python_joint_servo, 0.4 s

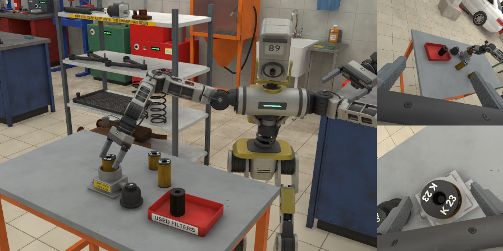R joints 17 106 -27 94 -103 58 56, 403 -637 123, 36 -42 -83, -76 -65 0, 100. L joints 83 53 -23 106 -70 84 22, 407 172 428, 43 -81 -41, -75 -57 34, 110. Torso joints 372. Base. Camera 1784 -239 815, -93 -6 -36, -7 100 1
right.servo_j([0.297, 1.853, -0.473, 1.632, -1.794, 1.015, 0.980])
right.gripper.move(0.100)
left.servo_j([1.450, 0.921, -0.396, 1.854, -1.226, 1.464, 0.389])
left.gripper.move(0.110)
torso.move(0.372)
base.move(0.000, 0.000, 0.000)

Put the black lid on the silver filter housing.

right.servo_j([0.126, 1.839, -0.139, 1.549, -1.652, 1.224, 0.417])
